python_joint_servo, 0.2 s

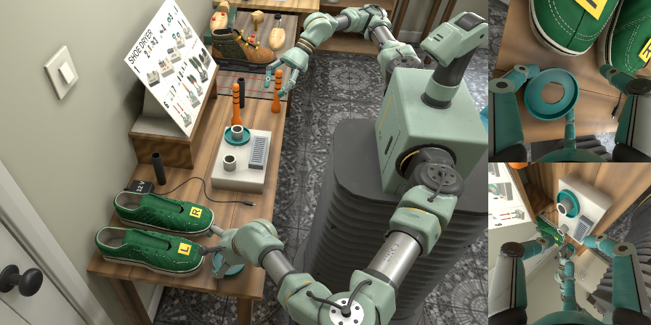R joints 74 84 -62 135 -99 61 45, 415 -245 218, 46 58 -67, -89 29 -36, 52, tips 0 -34 146, 29 17 145, -30 17 146. L joints 91 64 -110 117 -126 51 12, 501 266 30, 41 -30 -86, 70 -51 50, 103, tips 0 59 147, 52 -29 147, -52 -29 146. Torso joints 266. Base. Camera 369 772 951, 10 -67 -73, -99 -15 1
right.servo_j([1.286, 1.460, -1.077, 2.351, -1.724, 1.058, 0.777])
right.gripper.move(0.052)
right.move_thumb(0.000, -0.034, 0.146)
right.move_index(0.029, 0.017, 0.145)
right.move_middle(-0.030, 0.017, 0.146)
left.servo_j([1.586, 1.122, -1.926, 2.050, -2.198, 0.898, 0.210])
left.gripper.move(0.103)
left.move_thumb(0.000, 0.059, 0.147)
left.move_index(0.052, -0.029, 0.147)
left.move_middle(-0.052, -0.029, 0.146)
torso.move(0.266)
base.move(0.000, 0.000, 0.000)

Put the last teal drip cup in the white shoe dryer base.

right.servo_j([1.285, 1.461, -1.077, 2.351, -1.725, 1.056, 0.777])
right.gripper.move(0.037)
right.move_thumb(0.000, -0.024, 0.144)
right.move_index(0.019, 0.011, 0.143)
right.move_middle(-0.019, 0.011, 0.143)
left.servo_j([1.637, 1.126, -1.947, 2.063, -2.170, 0.913, 0.201])
left.gripper.move(0.046)
left.move_thumb(0.000, 0.039, 0.146)
left.move_index(0.017, -0.010, 0.141)
left.move_middle(-0.017, -0.010, 0.140)
